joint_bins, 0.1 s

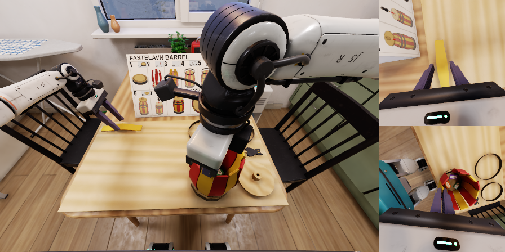R joints 101 23 -81 124 -74 95 41, 290 -46 227, 0 0 -100, 88 -48 0, 5. L joints 77 39 -84 44 -75 80 -87, 595 329 51, 1 -34 -94, -100 -3 0, 52. Torso joints 322. Base. Head 0 49. Camera 148 0 538, 66 0 -75, 0 -100 0

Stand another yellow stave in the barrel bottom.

127 128 127 129 127 127 128 0 125 126 128 125 128 126 126 103 128 128 128 128 128 128
